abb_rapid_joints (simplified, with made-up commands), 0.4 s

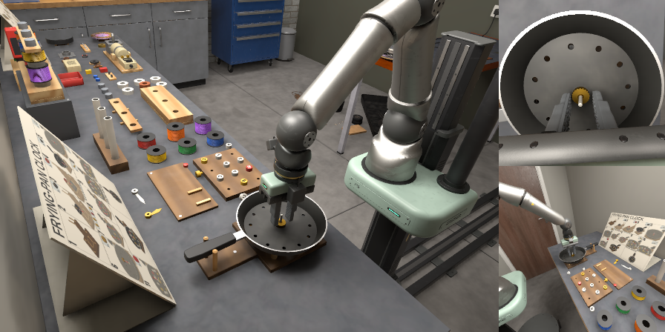R joints -12 23 -7 110 3 47 100, 509 56 59, 1 0 -100, -99 11 -1, 29. Torso joints 451. Camera 915 482 600, -48 -67 -57, -84 54 6
MoveAbsJ [-12.3,22.6,-6.6,110.1,3.3,47.0,100.1], v10, fine, tool0;
g_MoveTo 28.8;
Set_torso [451.5];

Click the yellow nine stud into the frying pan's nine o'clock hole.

MoveAbsJ [-5.0,19.4,-7.7,110.5,3.1,50.1,87.2], v200, fine, tool0;
